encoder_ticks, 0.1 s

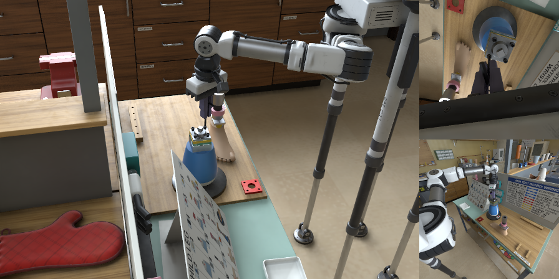R joints -71 109 86 98 -110 -90 -147, 718 171 1062, 1 -1 -100, 87 48 0, 4. Torso joints 667. Base. Camera 989 1281 1865, -20 -76 -62, -97 23 3
1237,3287,3027,3163,801,1019,380,4,667,0,0,2048

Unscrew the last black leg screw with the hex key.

1235,3301,3028,3161,789,1022,236,0,667,0,0,2048
